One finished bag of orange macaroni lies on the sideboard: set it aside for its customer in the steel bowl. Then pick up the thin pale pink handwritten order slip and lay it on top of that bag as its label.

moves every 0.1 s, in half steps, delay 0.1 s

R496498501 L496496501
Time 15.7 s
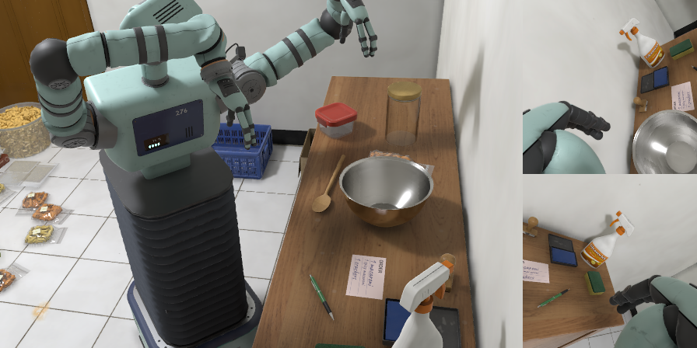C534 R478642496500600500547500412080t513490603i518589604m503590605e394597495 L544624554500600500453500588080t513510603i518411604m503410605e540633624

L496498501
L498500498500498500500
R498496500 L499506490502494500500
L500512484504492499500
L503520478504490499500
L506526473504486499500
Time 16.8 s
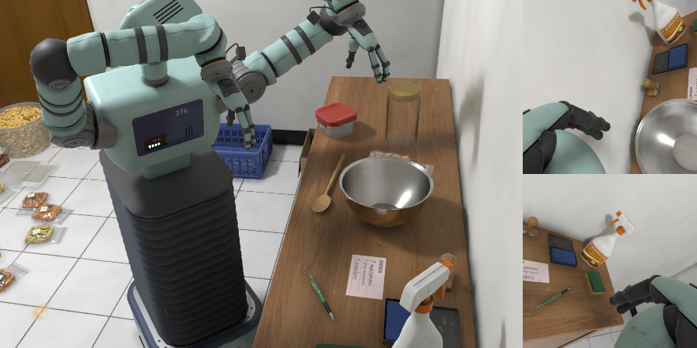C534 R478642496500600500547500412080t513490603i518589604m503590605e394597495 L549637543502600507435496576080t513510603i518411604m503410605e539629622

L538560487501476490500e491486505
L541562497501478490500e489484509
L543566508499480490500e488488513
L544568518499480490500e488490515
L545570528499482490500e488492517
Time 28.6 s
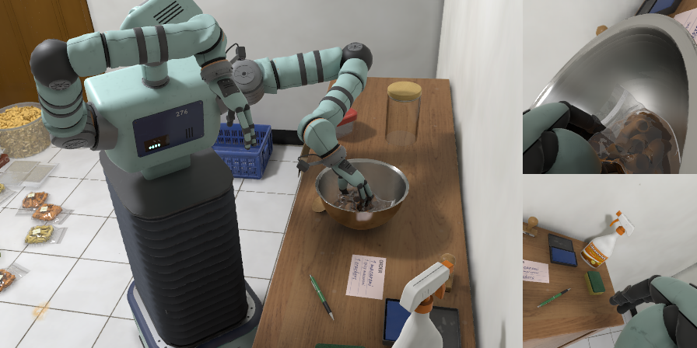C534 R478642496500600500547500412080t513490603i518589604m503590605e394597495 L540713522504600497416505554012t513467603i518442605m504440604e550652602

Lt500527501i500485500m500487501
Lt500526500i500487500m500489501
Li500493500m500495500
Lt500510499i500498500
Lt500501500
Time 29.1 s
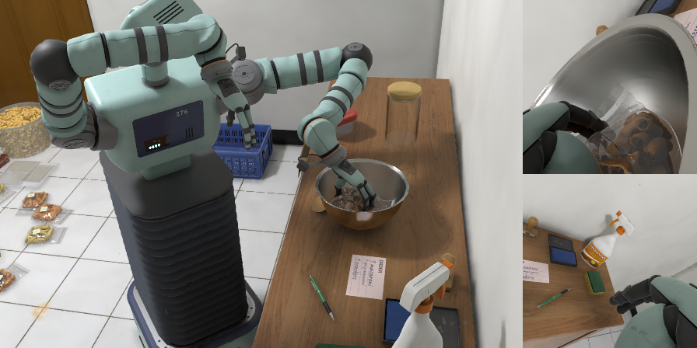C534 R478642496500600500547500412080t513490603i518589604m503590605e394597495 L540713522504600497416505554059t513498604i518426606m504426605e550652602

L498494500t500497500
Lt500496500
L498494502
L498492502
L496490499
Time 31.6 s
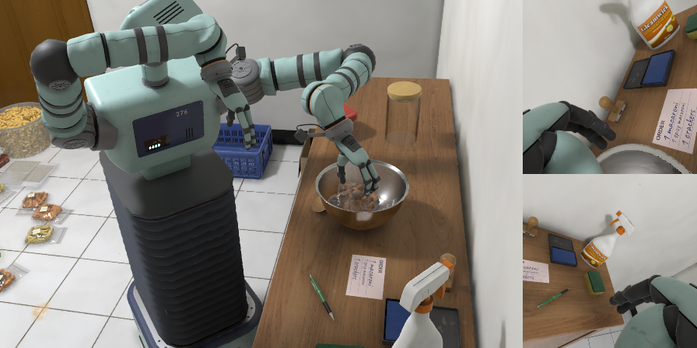C534 R478642496500600500547500412080t513490603i518589604m503590605e394597495 L538684501502600497429503571057t513496604i518426606m503426605e550648588

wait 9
L493496461500508500500t500496500i500502500m500503500
L489496420502514500500t500490500i500508500m500509500
L487498399502516500500t500487500i500511500m500512500
L486498393502516502500t500488500i500511500m500512500
L486504395500518502500t500499500i500501500m500501500
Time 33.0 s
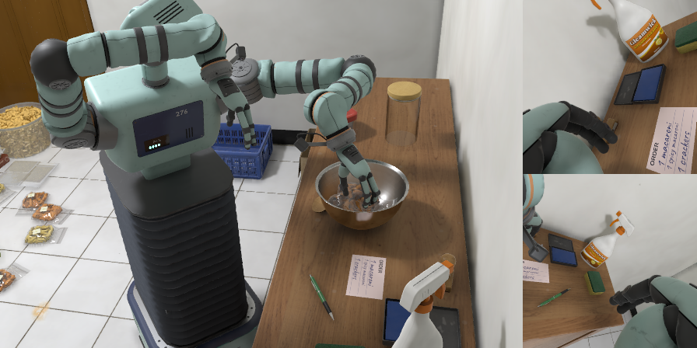C534 R478642496500600500547500412080t513490603i518589604m503590605e394597495 L537684490502600499434502575046t513490604i518431606m503431605e548651575

L487516401500518500500t500495499i500504499m500502499e463524416
L487540414498516500500t500498500i500505500m500504500
L489564430498512500500m500505500
L493586459t500498500i500503500
L496596485t500495499i500503499
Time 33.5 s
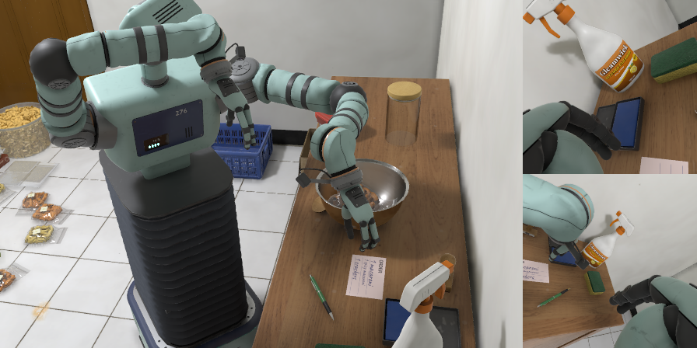C534 R478642496500600500547500412080t513490603i518589604m503590605e394597496 L534693462499600501447499585027t513481604i518441606m504441605e539659554

L496586497t500499500i500501500
L498570502t500498500i500502500m500501500
L497552504t501493499i500506499m500504499
L498536502t500500501i500499500m500500501
L498528502m500499500
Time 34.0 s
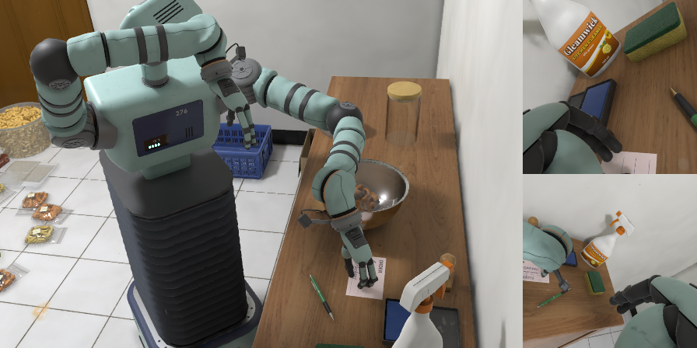C534 R478642496500600500547500412080t513490603i518589604m503590605e394597496 L534715460500600500448500585020t513477604i518445605m504443605e537671553

L498522502
L498512502
Lt500501500
Lt500502500
hold
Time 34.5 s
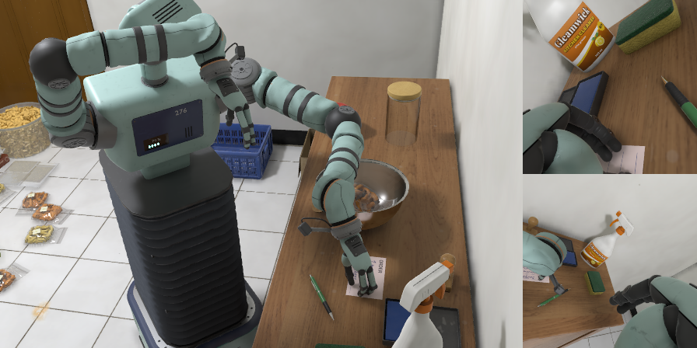C534 R478642496500600500547500412080t513490603i518589604m503590605e394597495 L534720460500600500448500585022t513477604i518443605m503442605e537674553

hold
Lt500499500i500502500m500502500
Lt500496500i500504500m500504500
hold
Li500504500m500504500
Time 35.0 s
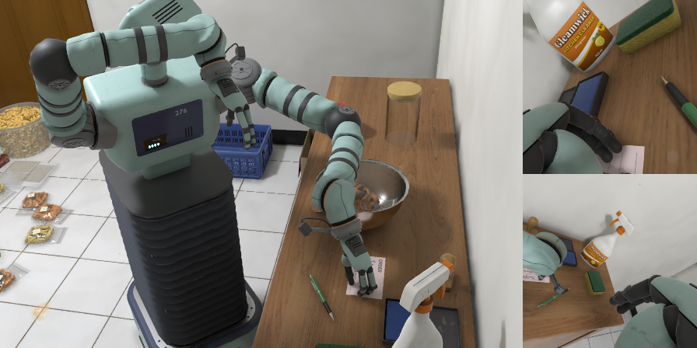C534 R478642496500600500547500412080t513490603i518589604m503590605e394597495 L534720460500600500448500585020t512478604i518445605m503445605e537674553

Lt500495500i500505500m500504500
Lm500504500
Lt500494500i500506500m500504500
Lt500498499i500508499m500505500
L498506502i500503499
Lm500505500
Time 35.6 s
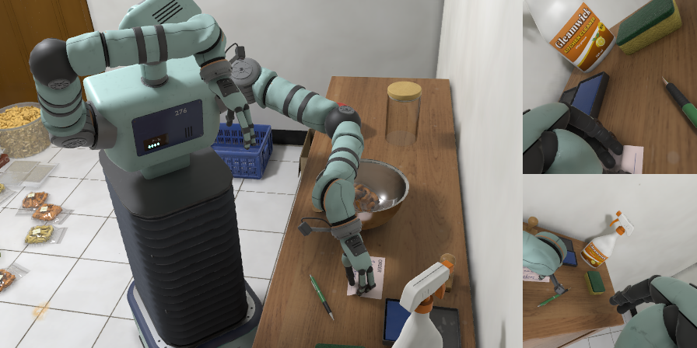C534 R478642496500600500547500412080t513490603i518589604m503590605e394597495 L534719460500600499447500585014t512476605i518447607m503451605e537674553

Lm500505500
Lt501499500m500505500
Lm500505500
Lt501497499i500503499m500501499
Lt501492498i500505498m500502498
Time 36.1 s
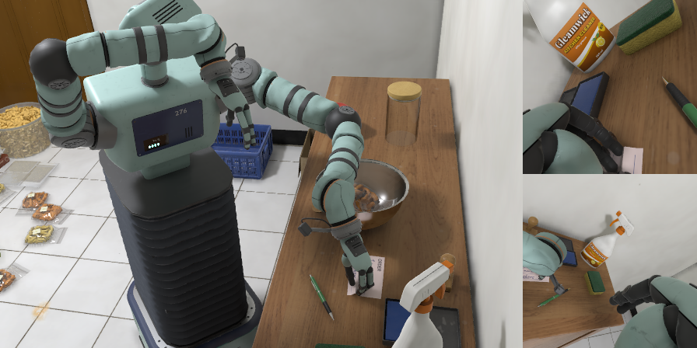C534 R478642496500600500547500412080t513490603i518589604m503590605e394597495 L534720459500600499448500585012t512477604i518448605m503457606e537674553

Lt502487497i499508498m500503498
Lt502486497i499509498m500503499
Lt502488497
Lt502491497m500502499
Lt502491497i500508497m500503499
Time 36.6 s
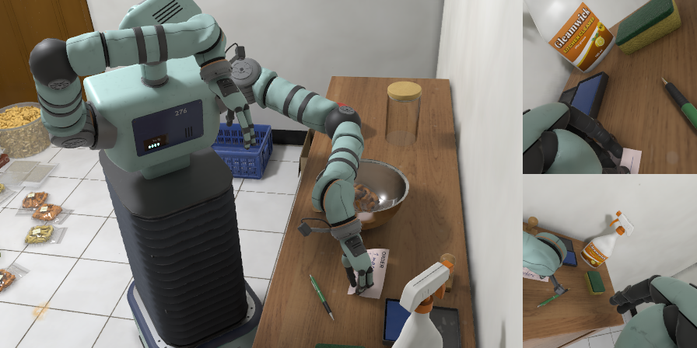C534 R478642496500600500547500412080t513490603i518589604m503590605e394597495 L534720459500600499448500585003t512470603i517450605m503459604e537674553

hold
Lt501493498
L498500502
L498494502
L497486504m501503499
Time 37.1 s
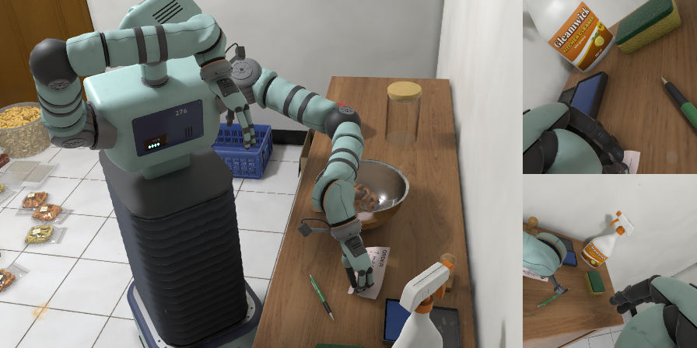C534 R478642496500600500547500412080t513490603i518589604m503590605e394597495 L534720459500600500448500585000t513468603i518455604m503460604e537674553

L497472504
L497458504t501494498i500503499
L495446505
L496444503
L498464502
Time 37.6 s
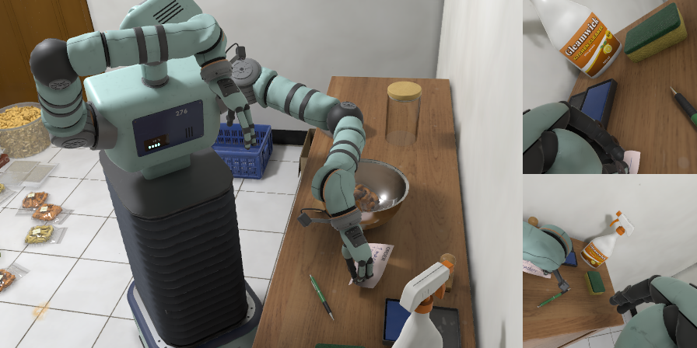C534 R478642496500600500547500412080t513490603i518589604m503590605e394597496 L534712460500600500448500585000t513467602i518456603m504460605e538670554

hold
L498496502
hold
L498490502
L496458503e501476496
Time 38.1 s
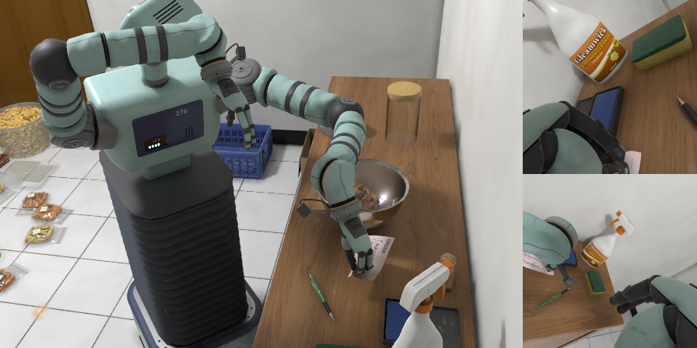C534 R478642496500600500547500412080t513490603i518589604m503590605e394597496 L534708460500600500448500585000t513467602i518456603m504460605e538668554

L495424507
L495404520
L495402534
L496418560
L496442586498502498500
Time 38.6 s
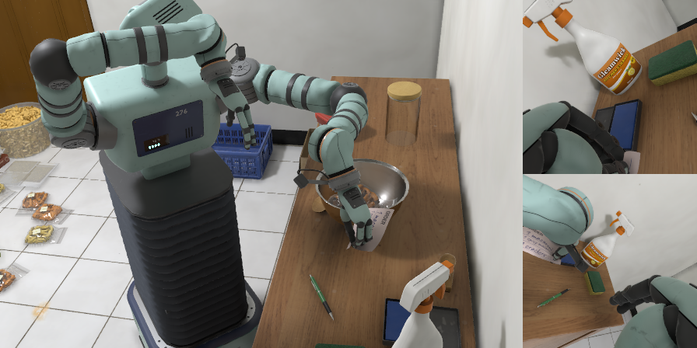C534 R478642496500600500547500412080t513490603i518589604m503590605e394597496 L533689464500600500448500585000t513467602i518456603m504460605e541657556

L501468601
L501486609498500500500
L501496611
L499500609500500498500
L498510603500500498500
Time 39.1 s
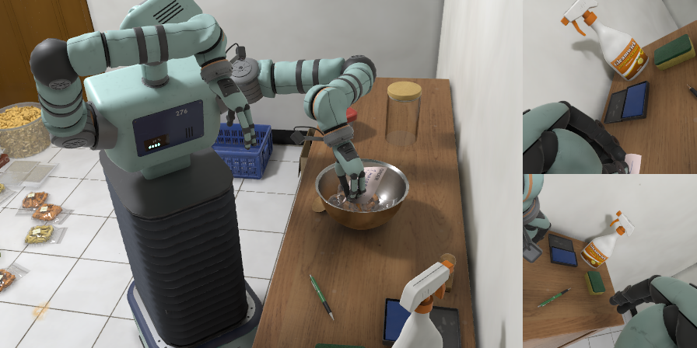C534 R478642496500600500547500412080t513490603i518589604m503590605e394597495 L534681491501600497448504585000t513467602i518456603m504460605e549650581

L499524595500500500500
L498542572500500500500
L498556546
L499564524
L499566510
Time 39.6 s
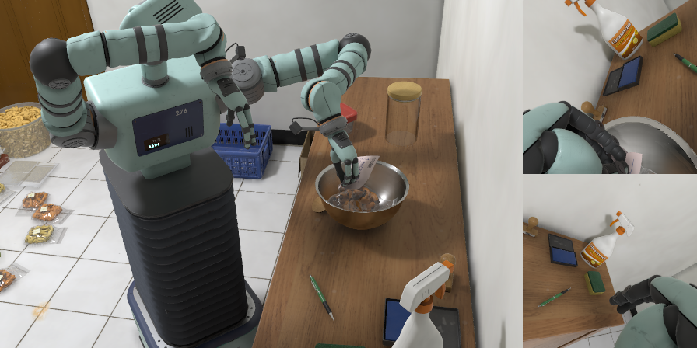C534 R478642496500600500547500412080t513490603i518589604m503590605e394597495 L534690513503600495448506585000t513467602i518456603m504460605e549646604

L497554504
L496538501
L496518501
L498504502
hold
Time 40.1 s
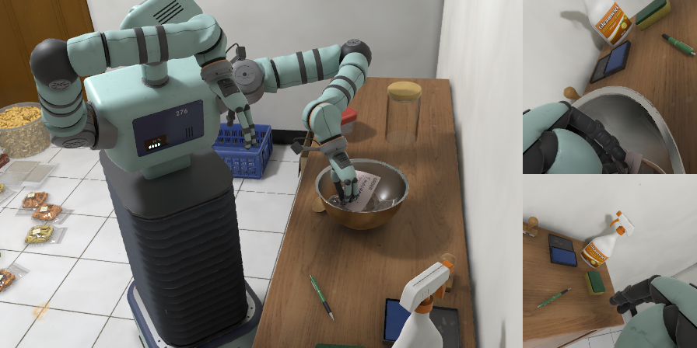C534 R478642496500600500547500412080t513490603i518589604m503590605e394597495 L534703514503600496448505585000t513467602i518456603m504460605e550651605

hold
Li499504499
hold
Lm500504498
Lm500503499
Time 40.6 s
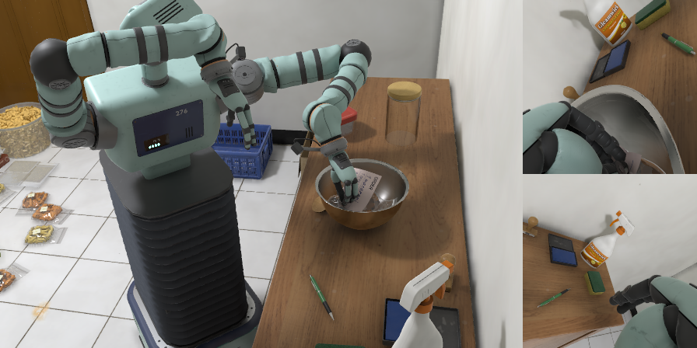C534 R478642496500600500547500412080t513490603i518589604m503590605e394597495 L534704514503600496448505585000t513466602i517456604m504460605e550651605

L498494502t500501500i500497500m500496500
Lt500512502i500486502m500483502
L498492500t499521502i500479502m500475501
L498492500t499520502i500481501
L496492501t499516500m500487499
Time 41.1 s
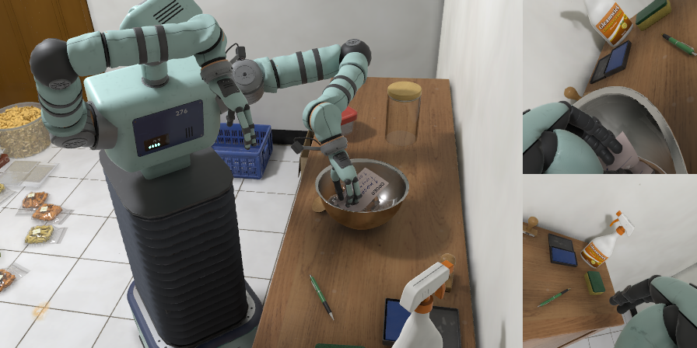C534 R478642496500600500547500412080t513490603i518589604m503590605e394597495 L534703514503600496448505585025t513479604i517441606m504442606e550651605

L496490501t500511499
L498490502t500509500
L498486502t500506500
L498468500t500503500
L498446502t500499500i500501500
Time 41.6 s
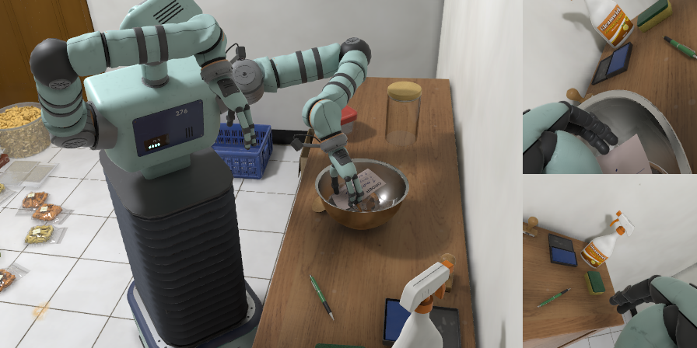C534 R478642496500600500547500412080t513490603i518589604m503590605e394597495 L534700514503600496448505585047t513493604i517433605m504433605e550650605

L493428505t500491500i500504500m500502500
L488418513t500496500i501500500m500500501
L478420529t500496500i500502500m500501500
L463430548i500498500m500499500
L453450562
